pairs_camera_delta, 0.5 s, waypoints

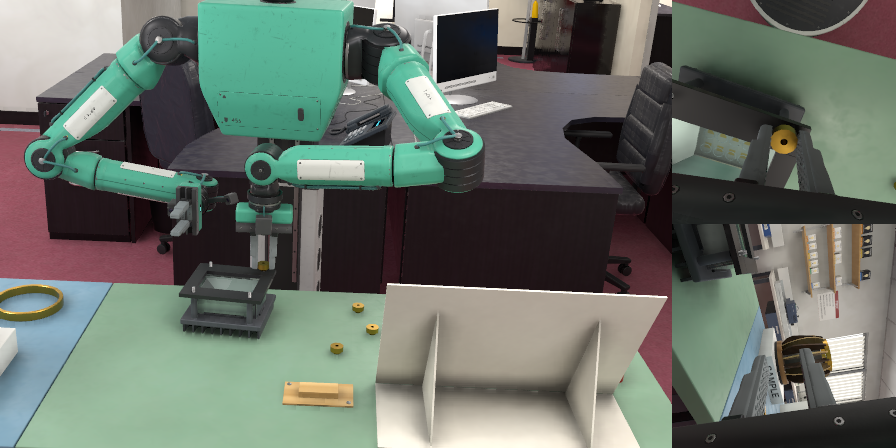R -348 -1 1881, -13 35 -93, 4 -93 -36, 30. L -147 78 1753, -5 93 36, 100 3 6, 23. Base. Camera 805, 4 -93 -35

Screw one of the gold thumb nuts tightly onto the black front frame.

R: position x=+0 y=+0 z=+0 | L: position x=+1 y=+1 z=+0 rotation rx=-2.8 ry=+64.3 rz=+24.7 grip=-23 | base forward=+0 left=+0 turn_left=+0.0
